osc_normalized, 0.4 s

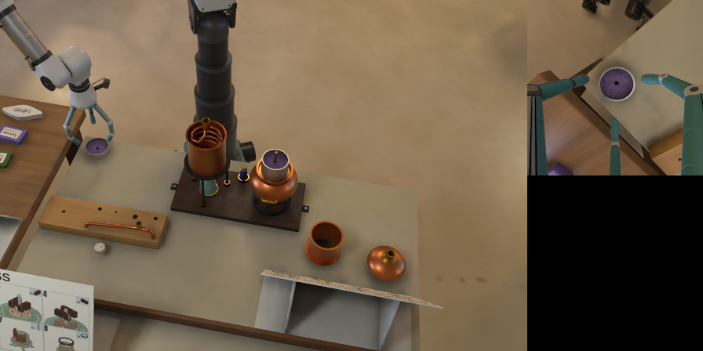R 98 -430 84, 0 -1 -100, 99 -11 0, 95, tips 0 -54 200, 47 27 200, -47 27 199. Base. Camera 1334 -332 1365, -57 23 -79, 31 95 6

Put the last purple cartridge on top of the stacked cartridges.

[0.008, 0.009, -0.158, 0.001, 0.000, 0.014, -0.09, 0.000, 0.000, 0.000, 0.000, 0.000, 0.000, 0.000, 0.000, 0.000, 0.000, 0.000, 0.000]
